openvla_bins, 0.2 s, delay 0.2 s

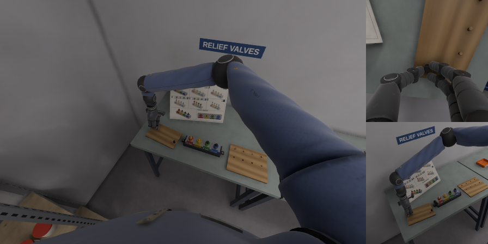R -198 22 1003, 0 63 77, -31 73 -60, 8, tips 0 -18 177, 15 14 179, -15 11 178. Base. Camera 820, 0 -64 -77

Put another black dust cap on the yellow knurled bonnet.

128 127 126 128 128 128 0 128 128 128 128 128 128 128 128 128 128 128 128
